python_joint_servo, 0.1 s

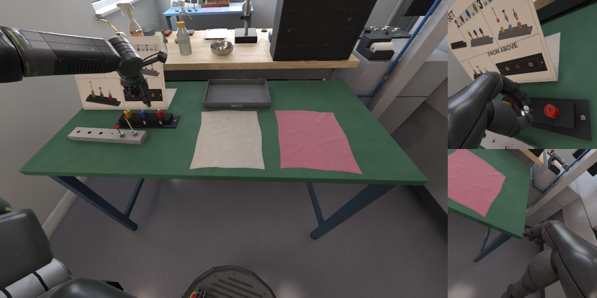R joints 108 97 -74 126 -93 80 -150, 375 -404 1013, 0 0 -100, 100 0 0, 96, tips 15 -12 123, 21 106 124, 4 106 125, -13 107 122, -28 104 102. L joints -40 132 27 82 84 -56 79, 587 488 934, -1 0 -100, -66 -75 0, 10, tips 15 -33 124, 24 -59 125, 6 -58 125, -10 -43 56, -22 -42 51. Torso joints 212. Base. Camera 132 24 1295, 62 22 -75, 29 -96 -4
right.servo_j([1.888, 1.689, -1.290, 2.202, -1.629, 1.403, -2.617])
right.gripper.move(0.096)
right.move_thumb(0.015, -0.012, 0.123)
right.move_index(0.021, 0.106, 0.124)
right.move_middle(0.004, 0.106, 0.125)
right.move_ring(-0.013, 0.107, 0.122)
right.move_little(-0.028, 0.104, 0.102)
left.servo_j([-0.702, 2.300, 0.472, 1.424, 1.467, -0.979, 1.373])
left.gripper.move(0.010)
left.move_thumb(0.015, -0.033, 0.124)
left.move_index(0.024, -0.059, 0.125)
left.move_middle(0.006, -0.058, 0.125)
left.move_ring(-0.010, -0.043, 0.056)
left.move_little(-0.022, -0.042, 0.051)
torso.move(0.212)
base.move(0.000, 0.000, 0.000)

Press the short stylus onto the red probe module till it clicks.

right.servo_j([1.888, 1.690, -1.290, 2.202, -1.628, 1.403, -2.616])
left.servo_j([-0.781, 2.384, 0.499, 1.365, 1.494, -0.993, 1.455])
left.gripper.move(0.000)
left.move_thumb(0.015, -0.042, 0.121)
left.move_index(0.023, -0.055, 0.123)
left.move_middle(0.006, -0.052, 0.122)
left.move_ring(-0.010, -0.044, 0.055)
left.move_little(-0.021, -0.041, 0.051)
